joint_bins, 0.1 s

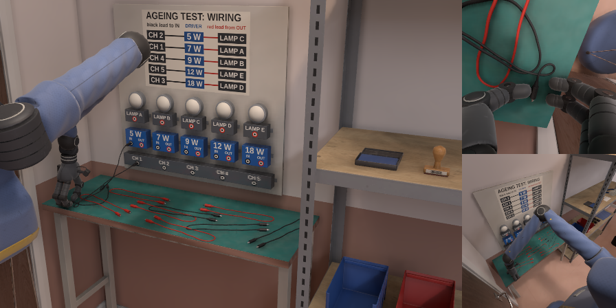R joints 107 -3 -128 101 -44 9 3, 643 189 8, -1 9 -100, -99 -17 0, 26, tips 0 -24 159, 15 25 160, -15 23 160. Torso joints 685. Base. Camera -706 -1167 817, 86 41 -32, 43 -90 0

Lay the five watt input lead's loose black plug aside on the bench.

130 130 131 129 124 130 137 41 128 128 128 128 127 128 128 128 128 128 128 128 128
